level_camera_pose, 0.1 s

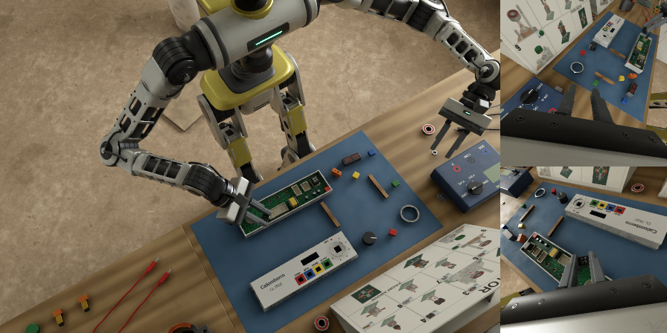R -53 1028 383, 68 70 -20, -33 5 -94, 20. L 405 978 533, -49 64 -59, -77 0 64, 29. Base. Camera 1958, -8 89 46, 100 9 0
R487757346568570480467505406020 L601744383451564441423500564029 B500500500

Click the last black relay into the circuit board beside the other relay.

R497757355570572497487508401000
